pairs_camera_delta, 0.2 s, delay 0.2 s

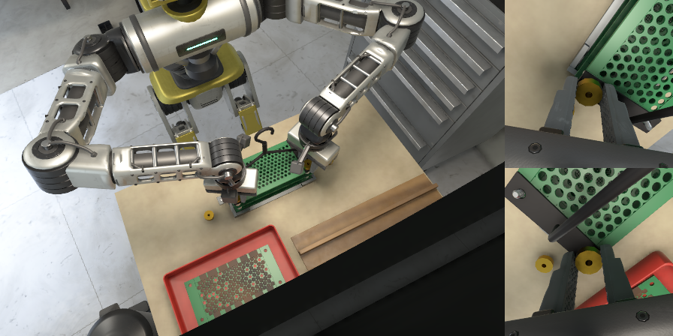R -39 69 822, 5 43 90, 99 7 -9, 25. L 139 -11 849, 5 43 90, -73 -60 32, 25. Base. Camera 850, -5 -43 -90

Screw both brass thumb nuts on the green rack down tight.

R: position x=+0 y=+0 z=+0 rotation rx=+3.0 ry=+23.0 rz=+49.9 grip=-25 | L: rotation rx=+2.9 ry=+23.6 rz=+49.7 grip=-24 | base forward=+0 left=+0 turn_left=+0.0
